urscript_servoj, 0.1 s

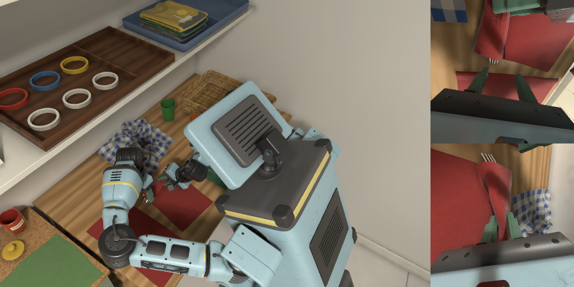R joints 138 4 -115 108 48 -68 17, 535 66 828, 69 18 -71, 69 16 71, 24. L joints 130 35 -92 91 105 -97 -33, 523 183 874, -20 0 -98, -98 0 20, 57. Torso joints 306. Base. Camera 11 573 1867, 33 -58 -74, -83 -56 7
servoj([2.4044, 0.0687, -2.0041, 1.8833, 0.8331, -1.1878, 0.2989]) # right
rq_move(200) # right
servoj([2.2608, 0.6183, -1.6093, 1.5932, 1.8266, -1.7017, -0.5806]) # left
rq_move(122) # left
set_torso([0.306])
set_base([0.000, 0.000, 0.0000])

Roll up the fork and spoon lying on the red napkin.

servoj([2.4102, 0.0688, -1.9725, 1.8307, 0.9829, -1.1642, 0.2033]) # right
rq_move(190) # right
